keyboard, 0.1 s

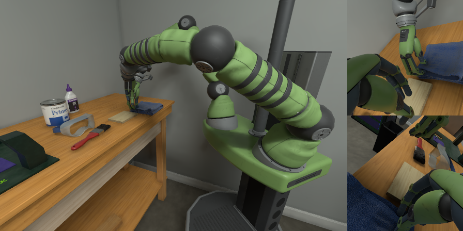R -237 335 988, 0 100 0, -37 0 -93, 22, tips 15 23 147, 23 60 144, 6 59 144. L -215 238 810, -5 100 9, 44 10 -89, 41, tips 15 -12 146, 23 -69 144, 6 -69 144. Camera 1324, 0 37 93, 100 -1 0

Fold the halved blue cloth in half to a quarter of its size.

R> w1 x9 thumb 0 1 0 index 0 -1 0 middle 0 -1 0 L> x1
